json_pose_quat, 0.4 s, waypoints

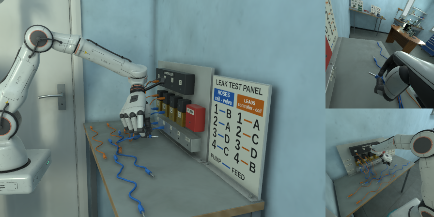R 623 -47 82, 26 -12 -96, -38 -92 1, 0, tips 24 53 155, 26 78 157, 9 62 97, -14 58 86, -31 57 78. Base. Camera 545 -1131 436, 12 97 -21, 99 -12 2
{"arm": {"position": [0.623, -0.047, 0.082], "rotation": [0.032, 0.971, -0.192, 0.140], "gripper": 0.000, "thumb": [0.024, 0.053, 0.155], "index": [0.026, 0.078, 0.157], "middle": [0.009, 0.062, 0.097], "ring": [-0.014, 0.058, 0.086], "little": [-0.031, 0.057, 0.078]}, "base": [0.000, 0.000, 0.000]}

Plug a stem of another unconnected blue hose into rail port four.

{"arm": {"position": [0.647, -0.014, 0.088], "rotation": [-0.004, 0.987, 0.018, 0.162], "thumb": [0.027, 0.069, 0.147], "index": [0.028, 0.065, 0.149], "middle": [0.009, 0.062, 0.096], "ring": [-0.014, 0.059, 0.085], "little": [-0.030, 0.057, 0.077]}}
